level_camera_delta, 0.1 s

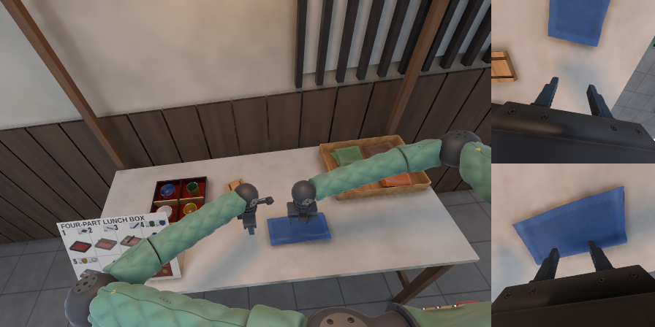R 123 994 552, -2 100 0, 100 2 0, 56. L -77 954 528, 0 100 2, 6 2 -100, 55. Base. Camera 1878, -8 74 67, 99 10 0

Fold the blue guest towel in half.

R498500503499494499500 L496497502499500500500 B500500500
